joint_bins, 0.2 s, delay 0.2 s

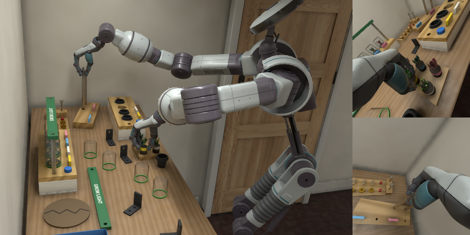R joints 95 19 -40 57 33 -80 25, 1017 -201 1108, 0 1 -100, 100 -9 0, 5, tips 21 43 153, 34 68 154, 9 70 154. L joints 122 55 -122 130 38 -59 86, 599 166 921, -1 0 -100, -99 14 1, 26, tips 21 -35 153, 34 -82 154, 9 -81 154. Torso joints 482. Base. Camera 326 1684 1732, 8 -92 -39, -99 -13 9

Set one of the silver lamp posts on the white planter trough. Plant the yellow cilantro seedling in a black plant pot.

124 141 132 152 134 114 131 0 128 128 128 128 128 128 128 128 128 128 127 128 128 128 128 128 56 128 128 128 127 127 128 128 127 129 128 128 128 128
